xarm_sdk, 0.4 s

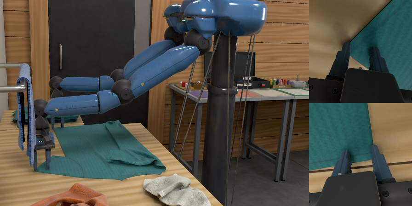R 683 -210 819, 0 0 -100, 97 22 0, 37. L 691 302 820, -1 0 -100, -97 -23 1, 37. Base. Camera 491 1613 1384, -17 -96 -23, -99 16 4
right.set_servo_cartesian([683.0, -209.8, 819.2, -179.8, 0.0, 103.0])
right.set_gripper_position(338)
left.set_servo_cartesian([691.1, 302.0, 819.8, 179.6, 0.0, -76.7])
left.set_gripper_position(331)
base.move(0.0, 0.0, 0.0)

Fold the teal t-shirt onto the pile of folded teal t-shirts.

right.set_servo_cartesian([683.3, -209.8, 819.0, -179.8, 0.0, 103.0])
left.set_servo_cartesian([691.1, 302.9, 818.1, 179.6, 0.0, -76.7])
